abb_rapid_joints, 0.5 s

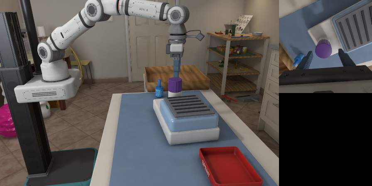R joints 33 55 46 0 80 167, 662 -395 198, 0 1 -100, -35 -94 -1, 74. Torso joints 484. Base. Camera 417 -1227 444, 9 93 -37, 99 -12 -4
MoveAbsJ [33.4,55.0,45.6,0.3,79.5,167.2], vmax, fine, tool0;
g_MoveTo 74.0;
Set_torso [483.6];
Set_base [0.0,0.0,0.0];

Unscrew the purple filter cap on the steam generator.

MoveAbsJ [33.0,54.4,51.7,0.4,73.9,167.5], vmax, fine, tool0;
